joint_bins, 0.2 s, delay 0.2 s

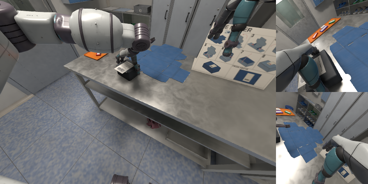R joints 127 58 -61 124 -106 98 -120, 659 -215 1088, 0 0 -100, 100 0 0, 119, tips 21 -14 152, 30 130 154, 6 130 155. L joints 134 38 -103 108 65 -104 128, 757 173 850, 0 0 -100, -51 -86 0, 119, tips 22 26 145, 30 -142 146, 6 -142 147. Torso joints 289. Base. Head 11 51. Camera 250 14 1233, 62 12 -77, 19 -98 0

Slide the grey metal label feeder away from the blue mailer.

128 128 128 128 128 128 128 255 128 128 128 128 128 128 128 128 128 128 128 128 128 128 128 128 255 128 125 130 128 126 128 128 134 129 128 128 128 128 128 128
